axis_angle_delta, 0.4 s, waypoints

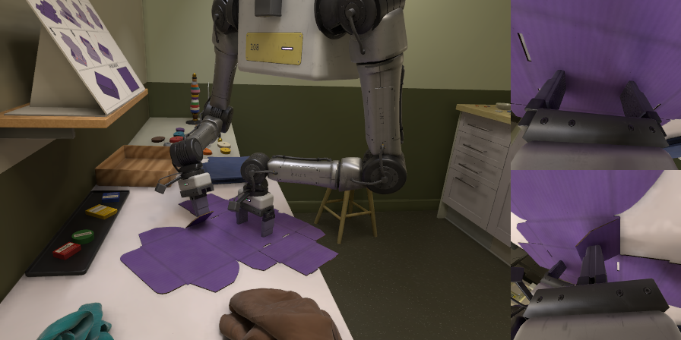R 226 -110 50, -5 39 -92, 10 -91 -39, 0. L 112 -12 15, 0 0 -100, 12 -99 0, 90. Base. Camera 703 710 507, -60 -73 -33, -78 62 4

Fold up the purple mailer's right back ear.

right position: -0.2 2.1 -1.5; rotation: -0.99 -0.12 0.00 11.1; gripper: 0.1
left position: 0.0 0.1 -0.7; rotation: -0.03 0.08 -1.00 0.5; gripper: 9.0
base: 0.0 0.0 0.0
